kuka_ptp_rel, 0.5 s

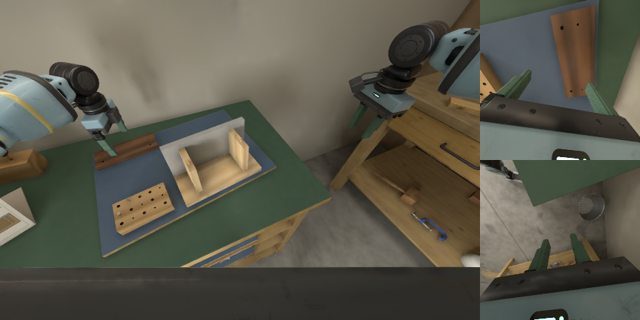R joints 128 50 -110 86 103 -85 105, 541 -341 204, 1 1 -100, 95 32 1, 40. L joints 96 46 -74 64 79 -93 114, 592 411 113, 0 1 -100, 99 13 1, 106. Torso joints 469. Base. Head 0 50. Camera 149 0 533, 64 0 -77, 0 -100 0

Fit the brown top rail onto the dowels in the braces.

R: PTP_REL {A1 0.18, A2 0.13, A3 0.05, A4 0.15, A5 0.00, A6 -0.08, A7 0.03}
L: PTP_REL {A1 -2.09, A2 -2.56, A3 -1.68, A4 -18.29, A5 0.34, A6 6.95, A7 4.94}
